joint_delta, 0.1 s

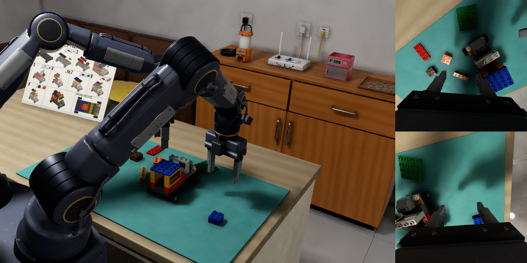R joints 15 39 10 84 -31 59 16, 532 -299 92, -1 0 -100, -12 -99 0, 76. L joints -30 60 5 62 -22 71 6, 532 -76 134, -1 0 -100, -59 -81 0, 71. Torso joints 521. Base. Camera -393 -779 719, 77 47 -43, 54 -84 5

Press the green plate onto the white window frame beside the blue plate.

R437574488403507533575500 L567529530460460501280500 B500500500
